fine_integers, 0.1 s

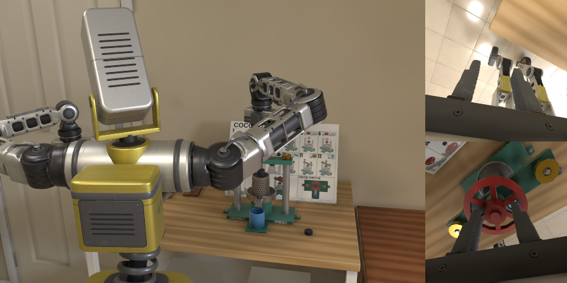R 499 -316 265, 1 0 -100, -54 -84 0, 42. L 331 270 217, 0 0 -100, 9 -100 0, 44. Base. Camera -911 -293 720, 95 10 -30, 9 -100 -3
49890,-31644,26527,-30104,8856,-80,4163,33068,26972,21698,31339,1466,16,4387,0,0,0

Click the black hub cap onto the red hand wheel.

49302,-32255,28781,-29880,9578,-89,4163,33056,26981,21676,31339,1489,34,4387,-2,2,1
